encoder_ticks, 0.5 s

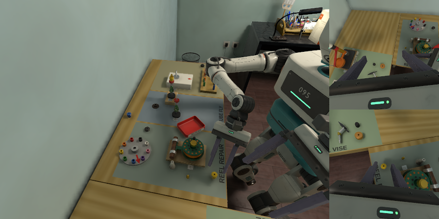R joints 84 17 -84 106 -118 71 46, 476 91 70, 39 40 -83, 72 -70 0, 48. L joints 90 59 -48 123 -100 104 52, 473 259 271, 61 -5 -79, -8 -100 0, 128. Torso joints 286. Base. Camera 744 415 729, -14 -71 -69, -98 21 -2
2999,2237,1089,3255,700,2856,2570,48,3067,2720,1498,3451,908,3230,2641,128,286,0,0,2048

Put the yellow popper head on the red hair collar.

2980,2230,1077,3240,675,2838,2572,48,3067,2720,1499,3451,908,3229,2640,128,286,0,0,2048
